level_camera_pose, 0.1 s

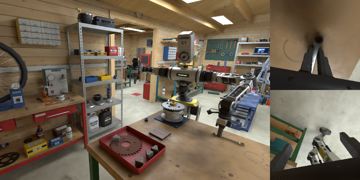R 12 288 1430, 0 100 0, 6 0 100, 110. L 550 486 789, -3 100 3, 71 0 71, 12. Base. Camera 500, 1 26 97, 100 -3 0
R503572607500600500506500600110 L637622447497600503571500571012 B500500500

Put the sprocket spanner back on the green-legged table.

R504574601500600500506500600103 L637622447497600503571500571028
